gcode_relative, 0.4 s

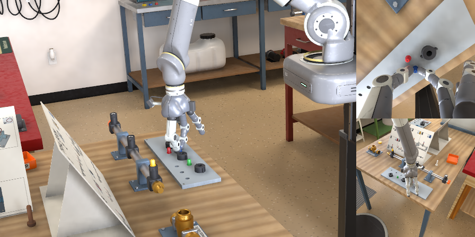R 456 -243 37, 0 0 -100, -61 -79 0, 8, tips 0 -17 176, 30 118 163, 0 14 178, -30 117 163. Base. Camera 786 1535 735, -17 -93 -32, -98 21 -7

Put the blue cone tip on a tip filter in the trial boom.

G91 G1 X12.6 Y5.0 Z31.6 A0.0 B0.0 C0.0 S0.0
M100 (index) 0.0 -8.8 5.5
M100 (middle) 0.0 -0.9 -0.1
M100 (ring) 0.0 -9.5 6.3
